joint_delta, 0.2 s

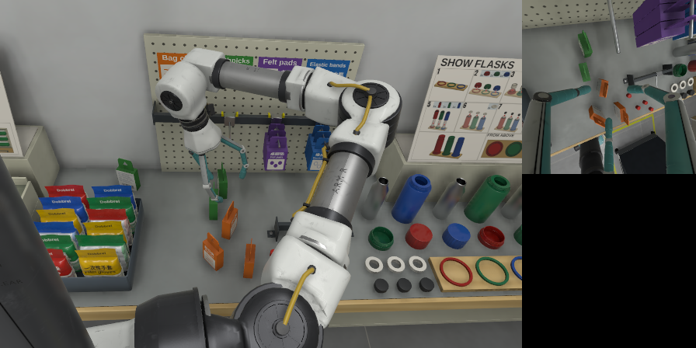R joints 110 42 -108 98 -87 97 14, 510 -227 198, -2 -30 -95, -78 -59 21, 81, tips 0 -47 200, 40 24 199, -41 23 200. Torso joints 354. Base. Camera -147 -108 925, 66 -21 -72, -22 -97 9

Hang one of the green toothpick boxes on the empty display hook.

R480425483424496505279501t500500500i500500500m500500501 T499 B500500500
